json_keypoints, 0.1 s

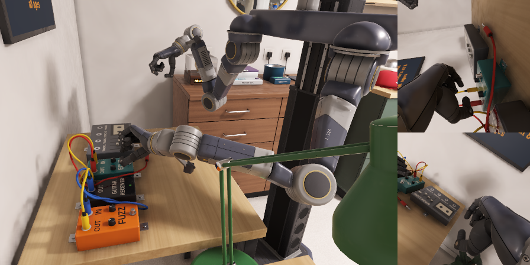R 322 -410 222, 27 15 -95, 96 -8 26, 14, tips 17 27 107, 17 68 107, 6 44 74, -10 40 66, -21 39 60. L 594 -96 90, 77 -37 -51, 33 93 -17, 13, tips 18 -27 107, 18 -66 108, 6 -44 74, -10 -41 65, -22 -39 59. Base. Camera 760 566 475, -50 -76 -42, -85 53 6
{"right": {"points": [289.6, -427.8, 336.4, 305.8, -408.3, 217.9, 338.7, -411.2, 226.9], "thumb": [17.3, 26.6, 106.6], "index": [17.2, 67.8, 107.5], "middle": [5.8, 43.8, 73.7], "ring": [-9.7, 40.3, 65.6], "little": [-21.0, 38.8, 59.7]}, "left": {"points": [501.3, -51.8, 150.9, 599.7, -81.1, 86.7, 588.7, -111.9, 92.4], "thumb": [18.0, -26.9, 106.6], "index": [17.5, -66.2, 107.9], "middle": [6.4, -43.9, 74.0], "ring": [-9.8, -41.1, 65.0], "little": [-21.6, -38.9, 59.3]}, "base": [0.0, 0.0, 0.000]}

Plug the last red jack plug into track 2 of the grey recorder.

{"right": {"points": [290.3, -428.4, 335.7, 306.3, -408.9, 217.1, 339.3, -411.7, 226.1], "thumb": [17.4, 26.7, 106.6], "index": [17.1, 67.8, 107.4], "middle": [5.7, 43.9, 73.9], "ring": [-9.8, 40.6, 65.3], "little": [-20.7, 38.7, 59.7]}, "left": {"points": [486.0, -63.1, 176.0, 573.1, -83.9, 94.5, 568.2, -114.9, 103.8], "thumb": [17.0, -27.7, 106.7], "index": [17.6, -66.2, 107.9], "middle": [6.4, -43.7, 73.3], "ring": [-9.8, -40.1, 65.8], "little": [-20.9, -39.3, 58.6]}}
